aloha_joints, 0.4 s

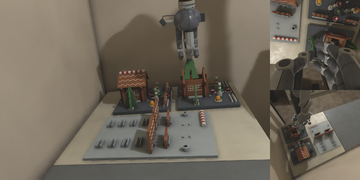R joints -13 24 -36 115 -3 49 50, 513 -188 234, 0 -14 -99, -1 -99 14, 2, tips 0 -12 176, 30 7 177, 0 14 179, -30 6 176. Torso joints 884. Base. Camera 650 856 446, 9 -95 -30, -99 -5 -13
[-0.219, 0.422, -0.634, 2.006, -0.055, 0.863, 0.868, 0.01, 0.000, -0.012, 0.176, 0.030, 0.007, 0.177, 0.000, 0.014, 0.179, -0.030, 0.006, 0.176, 0.884, 0.000, 0.000, 0.000]

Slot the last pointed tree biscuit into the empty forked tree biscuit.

[-0.191, 0.466, -0.648, 2.048, -0.001, 0.792, 0.927, 0.00, 0.000, -0.006, 0.173, 0.030, 0.007, 0.177, 0.000, 0.005, 0.176, -0.030, 0.007, 0.177, 0.884, 0.000, 0.000, 0.000]
